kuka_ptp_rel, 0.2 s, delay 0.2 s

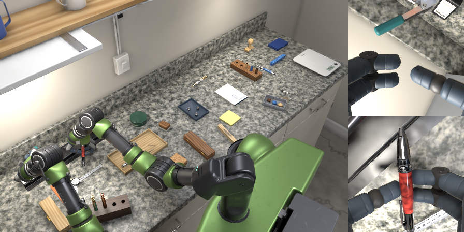R joints -2 51 65 23 -82 137, 792 -161 30, 9 -8 -99, -68 -73 0, 7, tips 0 -12 128, 12 12 130, -12 12 130. L joints -16 49 85 -31 -97 -60, 821 63 176, 78 -29 -55, 3 90 -43, 10, tips 0 13 126, 12 -14 128, -12 -14 128. Torso joints 509. Base. Camera -104 412 1206, 42 -58 -70, -81 -58 -1

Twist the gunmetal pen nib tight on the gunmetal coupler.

R: PTP_REL {A1 -0.95, A2 -0.87, A3 3.55, A4 -0.19, A5 -2.12, A6 -5.76}
R: GRIP(0.0)
L: GRIP(18.1)
